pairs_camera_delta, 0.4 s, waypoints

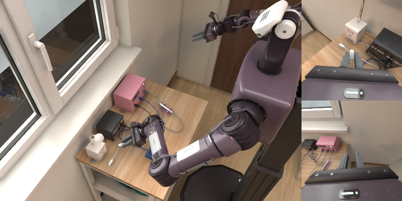R 238 -343 1546, -78 19 59, 29 -74 61, 22. L -134 216 1421, -75 52 41, -18 -76 63, 16. Base. Camera 1309, -1 -64 -77

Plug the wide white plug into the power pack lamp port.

R: position x=+0 y=+0 z=+0 | L: position x=-2 y=-26 z=+35 rotation rx=+0.1 ry=+14.1 rz=+16.8 grip=-16 | base forward=+0 left=+0 turn_left=+0.0
